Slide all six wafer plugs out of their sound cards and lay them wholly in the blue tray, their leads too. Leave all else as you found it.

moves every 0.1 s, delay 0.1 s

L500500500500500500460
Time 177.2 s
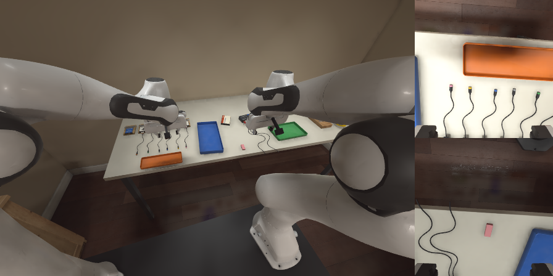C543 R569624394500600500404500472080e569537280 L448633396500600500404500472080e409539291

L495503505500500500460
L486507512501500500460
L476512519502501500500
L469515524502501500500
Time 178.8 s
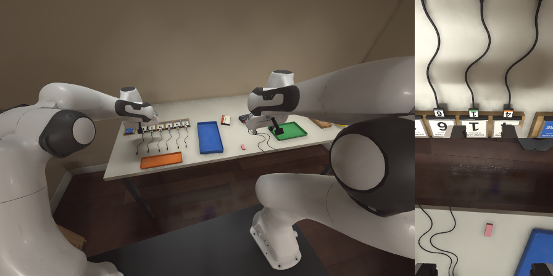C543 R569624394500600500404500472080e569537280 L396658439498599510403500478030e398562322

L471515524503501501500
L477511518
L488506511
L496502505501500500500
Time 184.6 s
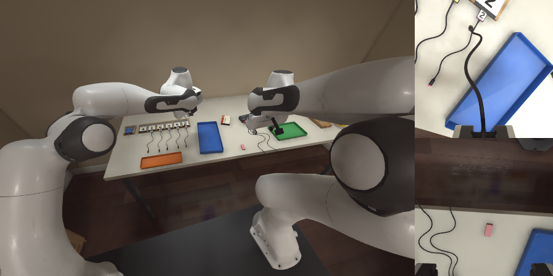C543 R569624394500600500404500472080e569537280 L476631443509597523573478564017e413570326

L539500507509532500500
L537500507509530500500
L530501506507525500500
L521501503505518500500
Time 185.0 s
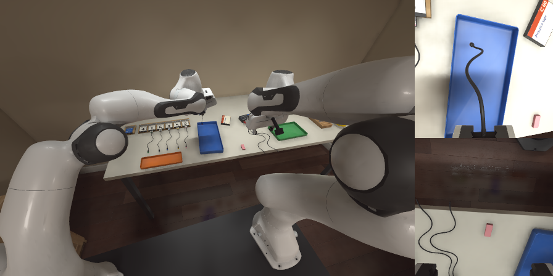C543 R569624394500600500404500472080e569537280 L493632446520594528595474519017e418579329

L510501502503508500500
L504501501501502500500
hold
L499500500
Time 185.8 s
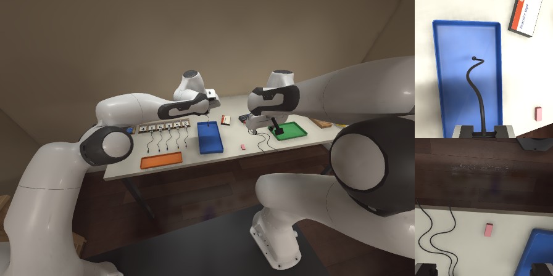C543 R569624394500600500404500472080e569537280 L497632447524593529596473507017e421583331

hold
hold
hold
hold
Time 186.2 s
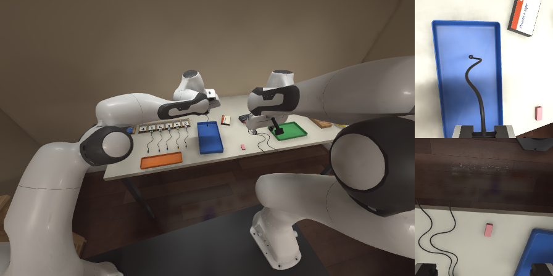C543 R569624394500600500404500472080e569537280 L497632447524593529596473506017e421583331

hold
hold
hold
hold
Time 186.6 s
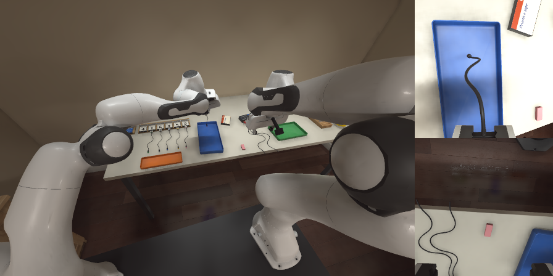C543 R569624394500600500404500472080e569537280 L497632447524593529596473506017e421583331

hold
L500512500
L500526499
L500537496498500500500
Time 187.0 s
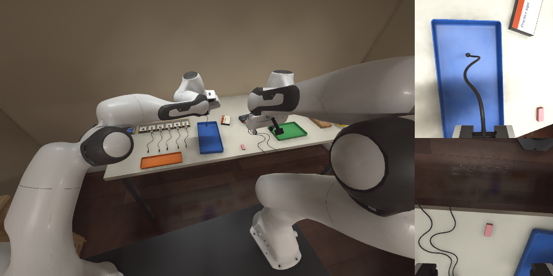C543 R569624394500600500404500472080e569537280 L497635447524593529596474506017e421584331

L500537489497500501500
L501533476492500504500
L500528465487500507500
L500526460485500509500
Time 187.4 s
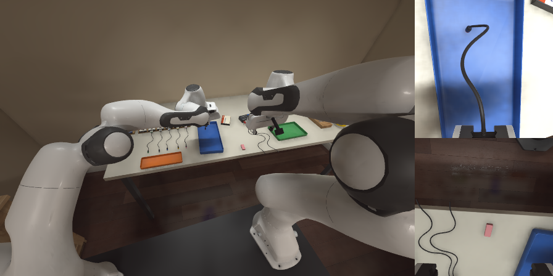C543 R569624394500600500404500472080e569537280 L497651439520596520597478509017e420585332

L499527459484500509500
L500528463484500508500
L499529469486500507500
L499533476488500506500
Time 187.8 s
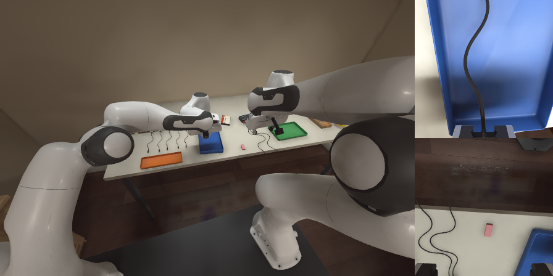C543 R569624394500600500404500472080e569537280 L497663422508600498599492512017e421584331

L499534483490500505500
L500530491494501503500
L500523497
L500512499
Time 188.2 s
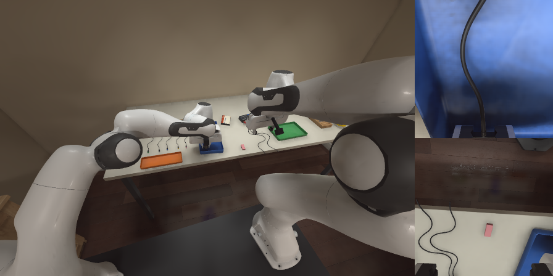C543 R569624394500600500404500472080e569537280 L496677416502599486599500512017e424591332

hold
hold
L500500500
hold
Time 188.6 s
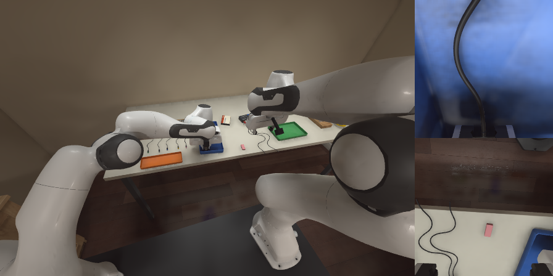C543 R569624394500600500404500472080e569537280 L497679416502599486599500512017e425593332

hold
hold
L500500500500500500513
hold
hold
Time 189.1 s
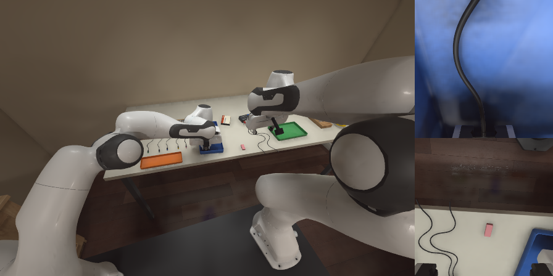C543 R569624394500600500404500472080e569537280 L497679416502599486599500512017e425593332

hold
hold
hold
hold
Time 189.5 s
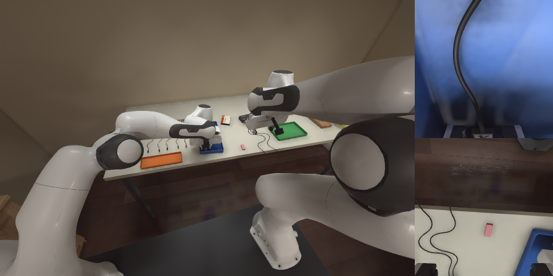C543 R569624394500600500404500472080e569537280 L497679416502599486599500512030e425593333

hold
L500493500
L500480500
L497467502
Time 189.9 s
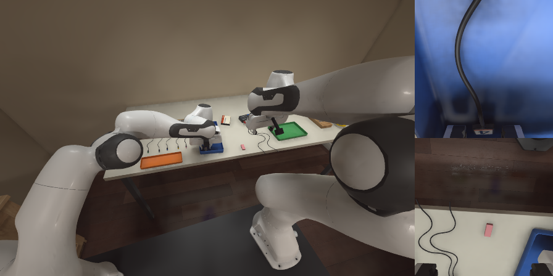C543 R569625394500600500404500472080e569537280 L496677416502599486599500512030e425592332

L490460504
L483465507500491501500
L479479508501476502500
L474492509501467503500
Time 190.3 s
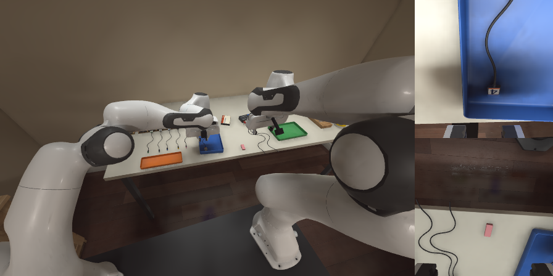C543 R569624394500600500404500472080e569537280 L492662418503599487597500523030e421583331

L467496513502464503500
L462496515502463503500
L462497514502464502500
L462497515502465503500
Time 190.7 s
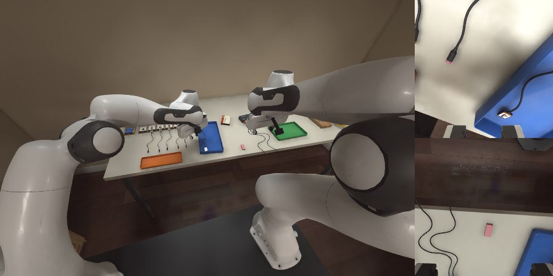C543 R569624394500600500404500472080e569537280 L477660423504600492570503572030e415576329

L462497515502465503500
L462498515502464503500
L461498514503464503500
L462499514502465503500
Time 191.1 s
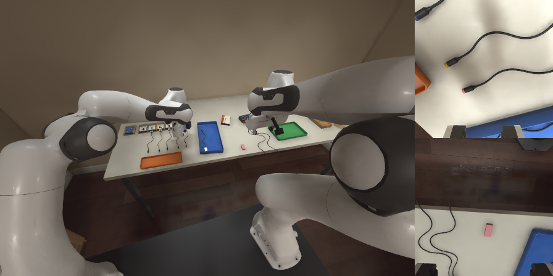C543 R569624394500600500404500472080e569537280 L459659430503600497520502598030e411572327

L462499514502465502500
L461500515502464501500
L462501514501464500500
L462502514501465500500
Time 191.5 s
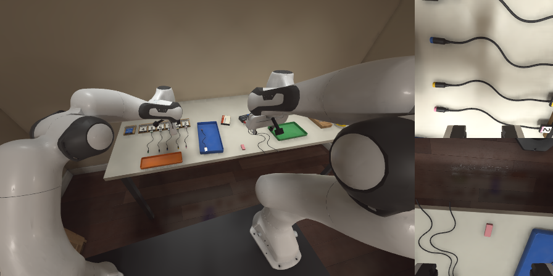C543 R569624394500600500404500472080e569537280 L442658436501600501464500593030e408570327

L462502514502465500500
L462502514502464499500
L462502515501464499500
L461503515501465500500
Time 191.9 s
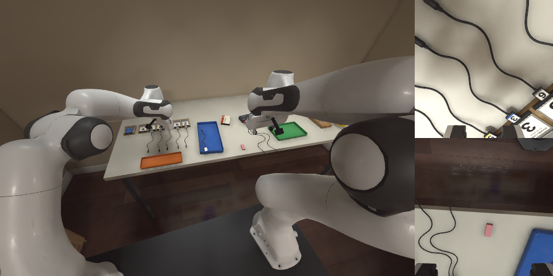C543 R569624394500600500404500472080e569537280 L425659443501600503419499559030e405571328

L462503514502465500500
L464504513502464499500
L468504512502464499500
L472509512501470500500
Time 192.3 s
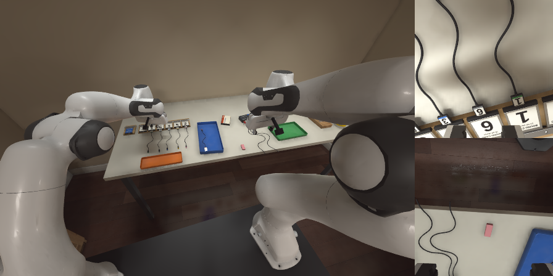C543 R569624394500600500404500472080e569537280 L408661449500600506400500506030e402575330

L476517512501480500500
L481527512501490500500
L489534510500497500500
L498533508500500500500
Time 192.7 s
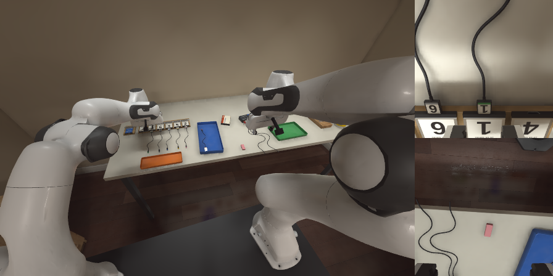C543 R569624394500600500404500472080e569537280 L399670454499600507402500478030e400584334

L500526504
L500514502
L500505501
L500501500
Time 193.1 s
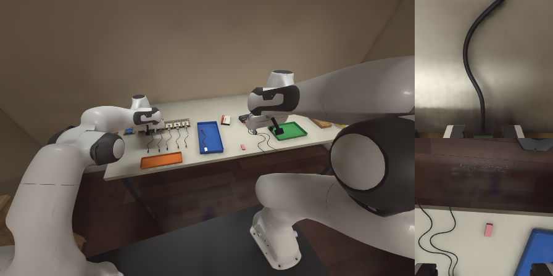C543 R569624394500600500404500472080e569537280 L398679455499600506402500479030e400593337

hold
hold
L500500500500500500470
hold
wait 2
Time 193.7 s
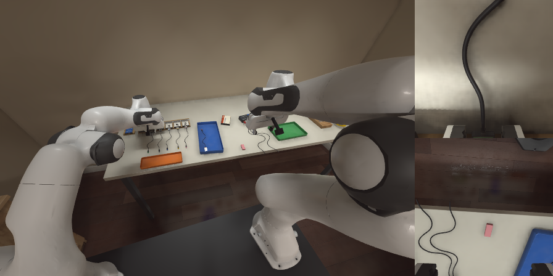C543 R569624394500600500404500472080e569537280 L398679455499600507402500479030e400593337

hold
L500500500
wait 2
L501500496
L502500491
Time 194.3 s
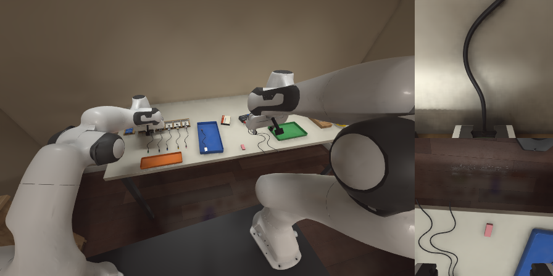C543 R569624394500600500404500472080e569537280 L398679455499600507402500479017e400593337

L503499485
L504495482
L504480483
L504463485
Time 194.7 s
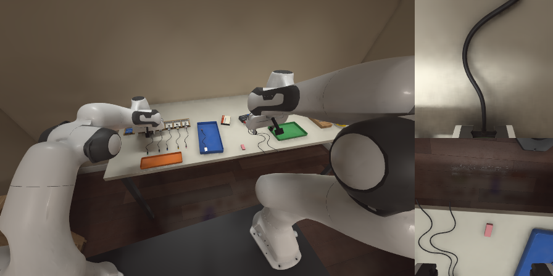C543 R569625394500600500404500472080e569537280 L400679450499600507402500479017e400585335

L504453485
L504451484
L503450483
L504449482
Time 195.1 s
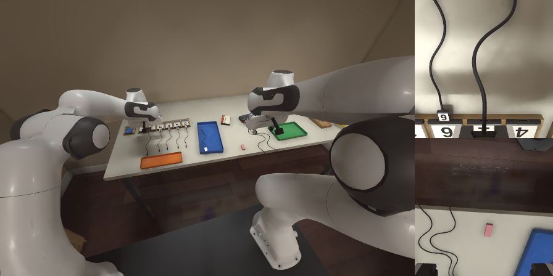C543 R569624394500600500404500472080e569537280 L401660443499600508402500479017e401568326

L505450481
L507453482499501500500
L514461486499507501500
L523471491499516501500
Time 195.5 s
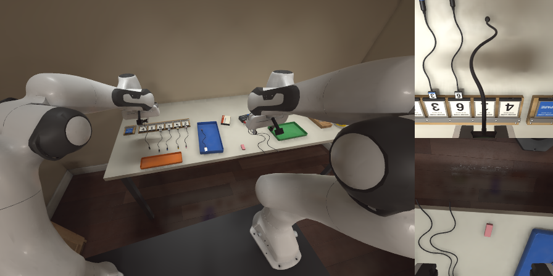C543 R569624394500600500404500472080e569537280 L404639435499600508402501479017e401555315

L531484497499525501500
L532493502499532501500
L535500505499535501500
L538501506499534501500
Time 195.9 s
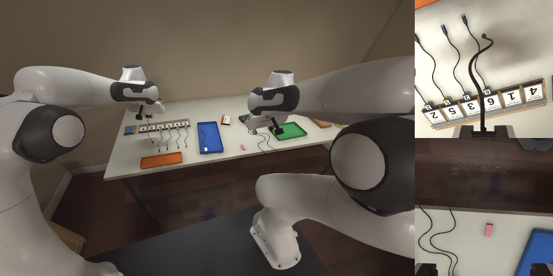C543 R569624394500600500404500472080e569537280 L416630433500600507401498516017e403553313

L540501506499534502500
L540501506500534501500
L539501506500534501500
L538501507500535501500
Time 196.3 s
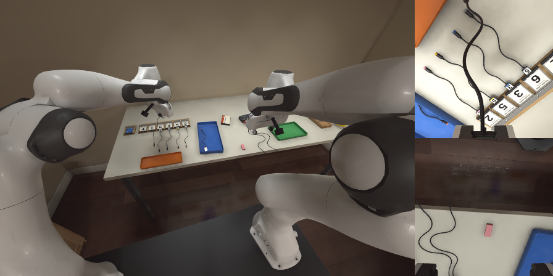C543 R569624394500600500404500472080e569537280 L433631435501600505424497565017e406557317

L539501506499535501500
L539502506500534501500
L539502506503533502500
L539502506506533503500
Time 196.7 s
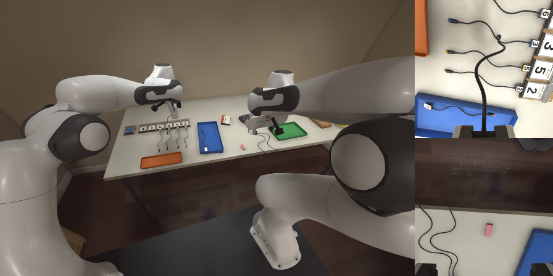C543 R569624394500600500404500472080e569537280 L450631438501600504470496595017e411565323

L538500507509533504500
L538501507511533504500
L538501507512532504500
L538501507512532503500
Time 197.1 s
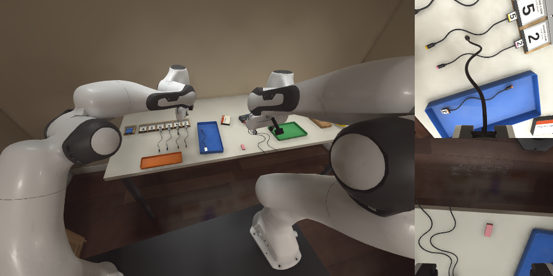C543 R569624394500600500404500472080e569537280 L467632441500599516522484596017e416570325

L538501507511533503500
L538501507511533503500
L539501507512532503500
L539501507512532503500
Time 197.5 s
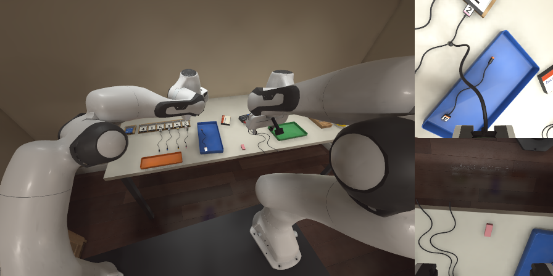C543 R569624394500600500404500472080e569537280 L485632445507595531568473568017e420574326

L537501507512532503500
L535501506511530503500
L529501505508524502500
L521501504506517501500
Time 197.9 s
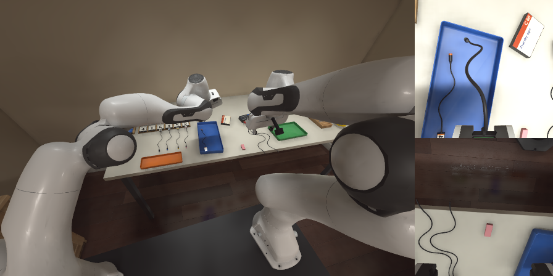C543 R569624394500600500404500472080e569537280 L501632447519589541593470522017e425581328

L510500502504509500500
hold
hold
hold
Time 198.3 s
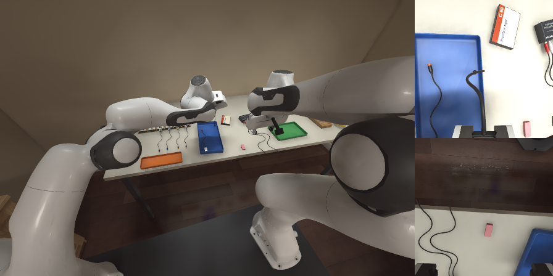C543 R569624394500600500404500472080e569537280 L507632448525587542595470505017e426585329

hold
hold
hold
hold
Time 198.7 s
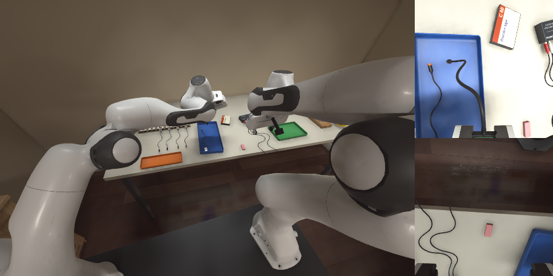C543 R569624394500600500404500472080e569537280 L507632448525587542595470505017e426585329

hold
hold
hold
hold
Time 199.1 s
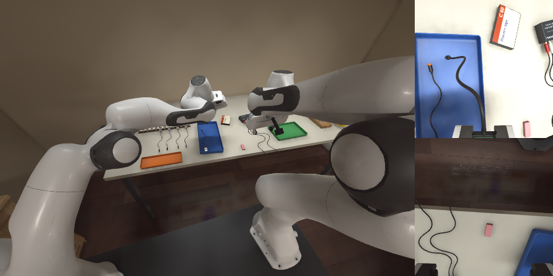C543 R569624394500600500404500472080e569537280 L507632448525587542595470505017e426585329

hold
hold
hold
hold
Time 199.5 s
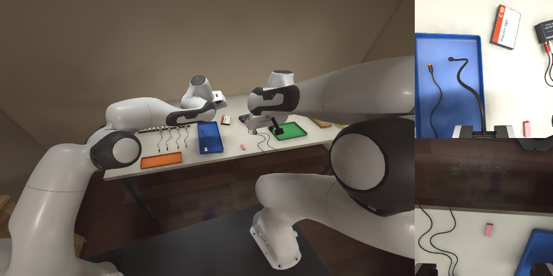C543 R569624394500600500404500472080e569537280 L507632448525587542595470505017e426585329

hold
L500502500
L500514500
L501527499
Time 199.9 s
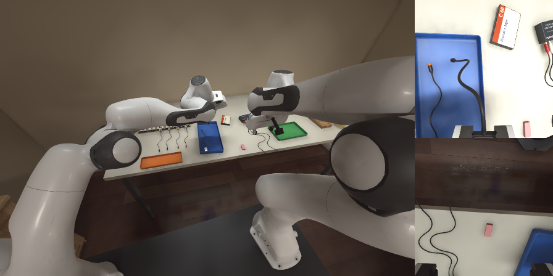C543 R569624394500600500404500472080e569537280 L507632448525587542595470505017e426585329

L502536494498500501500
L503536488496501502500
L505533476492501505500
L506529466487500508500
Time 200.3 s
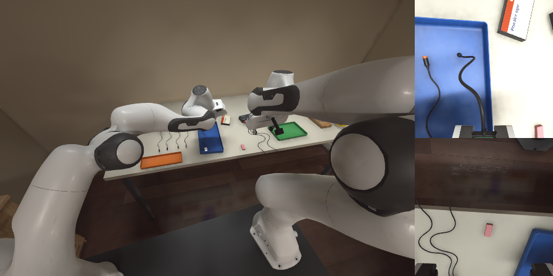C543 R569624394500600500404500472080e569537280 L508646446524589539596472506017e426588331

L508523461484500509500
L508524462483500510500
L507527465484500509500
L506530468486500508500
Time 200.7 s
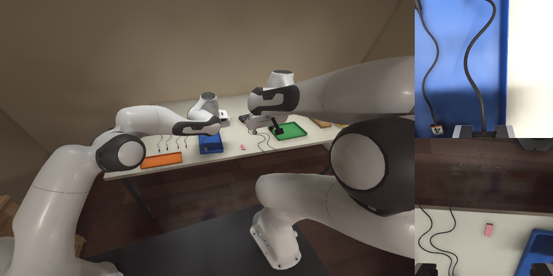C543 R569624394500600500404500472080e569537280 L511658430512597519598486510017e430588329

L504533476488500507500
L503534483489500506500
L502530490493500504500
L501524496
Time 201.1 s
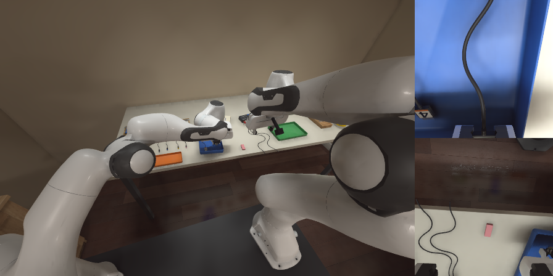C543 R569624394500600500404500472080e569537280 L513673419502600500599498512017e436598329

L500513500
hold
hold
hold
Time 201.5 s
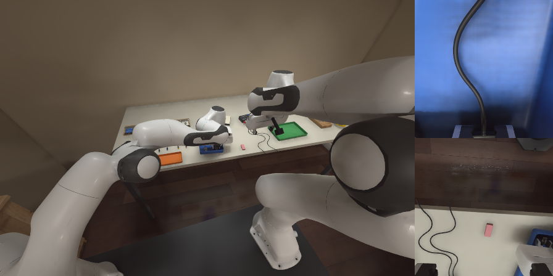C543 R569624394500600500404500472080e569537280 L513679418500600498599500512017e437602329

R500500500500500500460 L500501500500500500513
R500500500500500500460 L500500500
R500500500500500500460
hold
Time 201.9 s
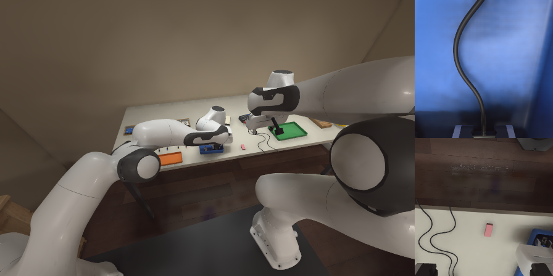C543 R569624394500600500404500472080e569537280 L513679418500600498599500512018e437602329

R500500500500500500460
R500500500500500500478
hold
hold
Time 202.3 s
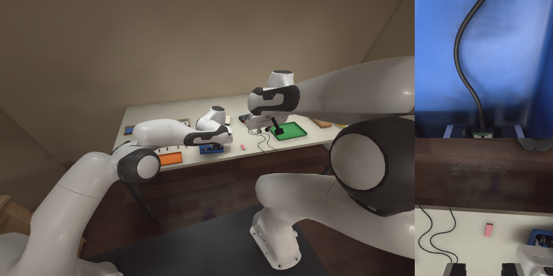C543 R569624394500600500404500472030e569537280 L513679418500600498599500512030e437602329

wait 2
L500498500
L500487500
L499474499
L495462497
L489460493
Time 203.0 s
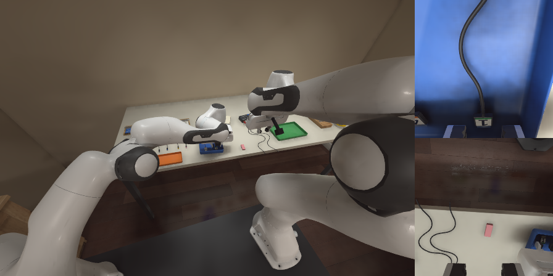C543 R569624394500600500404500472030e569537280 L513673418500600498599500512030e437598328

L477466486500498500500
R498500501 L467477478500497500500
R488503504501500500500 L459484473499497500500
R477507509502500500500 L457487471499497500500
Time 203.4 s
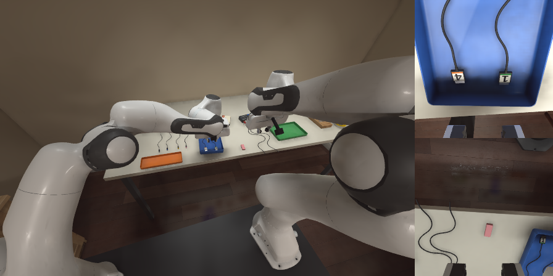C543 R568624394500600500404500472030e569537280 L504659412500600500599500514030e426577326

R465510514504500501500 L456488471499497500500e473455475
R456511518505501501500 L456489471499497500500
R452513519505501501500 L456488471499497501500
R450513520506500502500 L455488472499497501500
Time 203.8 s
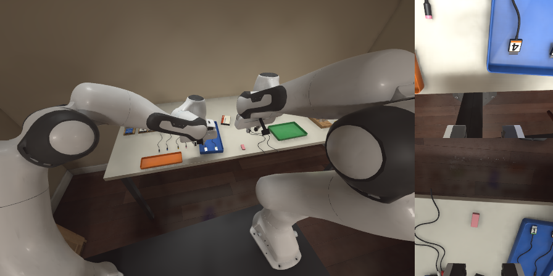C543 R554628400499600505404500473030e569534287 L485653399501600500598499519030e413556315

R450512520506500502500 L457488471499497500500
R450513520506500502500 L457488471499496500500
R450513520506500502500 L456488471499496500500
R451513521506500502500 L457488471499497501500
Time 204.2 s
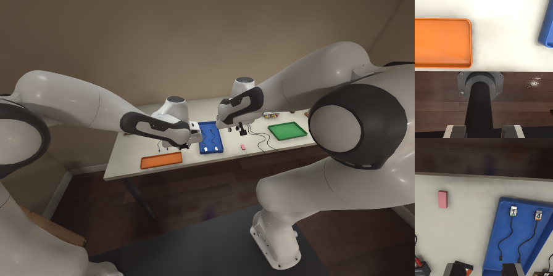C543 R532634409497599512404501474030e566532301 L466648386501600500597499524030e406542298

R450513520506500502500 L457488471499497501500
R450513520506500502500 L456489472499497501500
R450512521506501502500 L456488471499497500500
R451513521505501502500 L457488472499497500500
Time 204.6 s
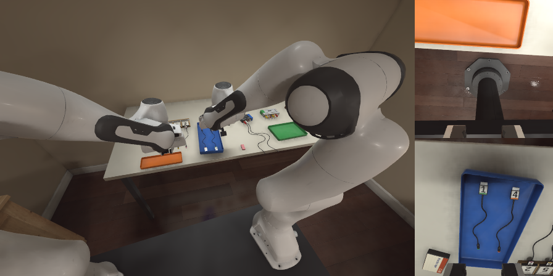C543 R510640418496598520403501474030e561532319 L446643373500600500596500528030e406534277

R451513520505500502500 L457488472499497501500
R450513521506500502500 L457488471499496501500
R450513521506500502500 L458488471500496501500
R451513521506500503500 L460488473500497501500
